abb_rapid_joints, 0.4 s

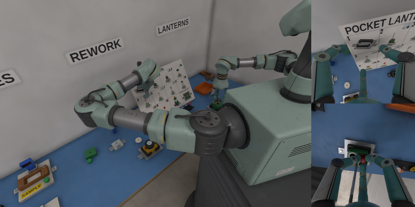R joints 81 31 -90 94 -131 104 -64, 519 -144 69, 0 0 -100, 8 -100 0, 14, tips 0 -15 146, 13 7 146, -13 7 146. L joints 91 62 -83 124 -158 102 -20, 551 329 245, 65 14 -74, 52 -80 30, 87, tips 0 52 147, 45 -25 147, -45 -26 147. Torso joints 362. Base. Camera -199 376 717, 77 -12 -63, -23 -97 -10
T_ROB_R: MoveAbsJ [80.5,31.0,-89.9,94.2,-131.1,103.6,-63.7], vmax, fine, tool0;
T_ROB_R: g_MoveTo 14.0;
T_ROB_R: Set_thumb [0.0,-15.2,146.4];
T_ROB_R: Set_index [13.1,7.1,146.4];
T_ROB_R: Set_middle [-13.0,7.1,146.3];
T_ROB_L: MoveAbsJ [90.6,62.0,-83.2,124.3,-157.9,101.8,-20.1], vmax, fine, tool0;
T_ROB_L: g_MoveTo 87.0;
T_ROB_L: Set_thumb [0.0,51.7,146.7];
T_ROB_L: Set_index [44.6,-25.5,146.5];
T_ROB_L: Set_middle [-44.6,-25.7,146.6];
Set_torso [362.3];
Set_base [0.0,0.0,0.0];

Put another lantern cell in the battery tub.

T_ROB_R: MoveAbsJ [81.3,31.1,-89.9,94.5,-130.7,104.2,-63.9], vmax, fine, tool0;
T_ROB_R: g_MoveTo 20.3;
T_ROB_R: Set_thumb [0.0,-17.5,146.5];
T_ROB_R: Set_index [16.1,9.1,146.4];
T_ROB_R: Set_middle [-16.0,8.7,146.3];
T_ROB_L: g_MoveTo 87.6;
T_ROB_L: Set_thumb [0.0,51.8,146.7];
T_ROB_L: Set_index [45.0,-25.6,146.5];
T_ROB_L: Set_middle [-45.2,-25.5,146.5];
